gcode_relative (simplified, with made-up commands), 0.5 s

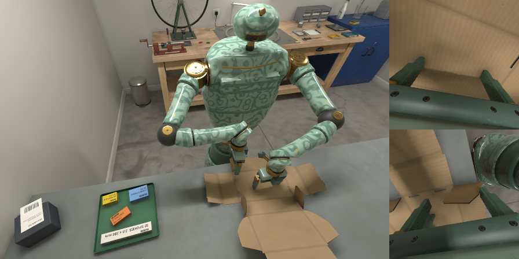R 347 -108 75, 6 -1 -100, -99 9 -6, 95. L 449 24 15, 0 0 -100, -3 100 0, 109. Base. Camera 808 -357 824, -69 9 -72, 16 99 -3

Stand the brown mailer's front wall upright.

T1 G91 G1 X52.1 Y-3.5 Z13.9 A0.0 B0.0 C0.0 S80.0
T2 G91 G1 X0.0 Y0.0 Z0.0 A0.0 B0.0 C0.0 S109.3
